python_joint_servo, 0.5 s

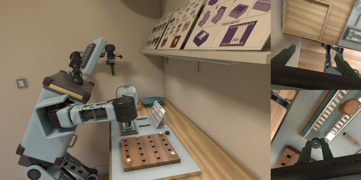R joints 128 28 -92 118 97 -88 -50, 409 -77 82, 0 0 -100, 66 75 0, 27. L joints 37 134 16 104 139 -98 21, 358 394 352, 0 0 -100, 0 -100 0, 110. Torso joints 366. Base. Camera 326 -1093 554, 14 96 -24, 98 -16 -8
right.servo_j([2.231, 0.496, -1.613, 2.058, 1.690, -1.532, -0.867])
right.gripper.move(0.027)
left.servo_j([0.650, 2.341, 0.273, 1.821, 2.425, -1.704, 0.372])
left.gripper.move(0.110)
torso.move(0.366)
base.move(0.000, 0.000, 0.000)

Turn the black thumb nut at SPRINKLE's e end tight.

right.servo_j([2.273, 0.490, -1.665, 2.055, 1.713, -1.486, 0.228])
right.gripper.move(0.022)
left.servo_j([0.648, 2.340, 0.271, 1.823, 2.423, -1.701, 0.372])
torso.move(0.368)
